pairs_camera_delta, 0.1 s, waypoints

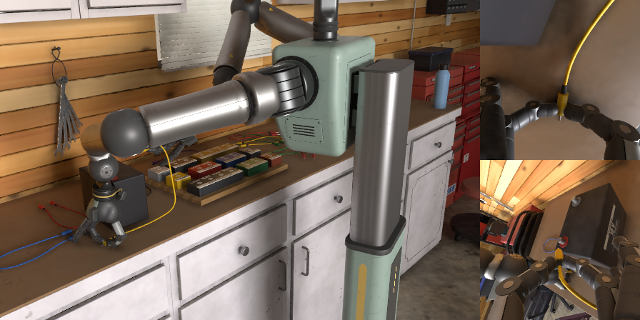R -259 -38 1389, -87 48 5, 26 38 89, 6, tips 0 -14 144, 23 77 145, 0 10 146, -23 77 145. L -373 234 1331, -8 92 38, 91 22 -35, 5, tips 0 13 127, 23 -87 141, 0 -10 129, -23 -88 141. Base. Camera 658, -2 -94 -33

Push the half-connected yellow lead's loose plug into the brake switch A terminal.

R: position x=+0 y=+0 z=+0 grip=-6 thumb thumb_x=+0 thumb_y=+9 thumb_z=-4 index index_x=+0 index_y=+0 index_z=+0 middle middle_x=+0 middle_y=-17 middle_z=-8 ring ring_x=+0 ring_y=+1 ring_z=+0 | L: position x=+0 y=+1 z=+0 rotation rx=+0.7 ry=-0.1 rz=+0.4 grip=-5 thumb thumb_x=+0 thumb_y=-7 thumb_z=-4 index index_x=+0 index_y=-2 index_z=-2 middle middle_x=+0 middle_y=+13 middle_z=-7 ring ring_x=+0 ring_y=+1 ring_z=+0 | base forward=+0 left=+0 turn_left=+0.0
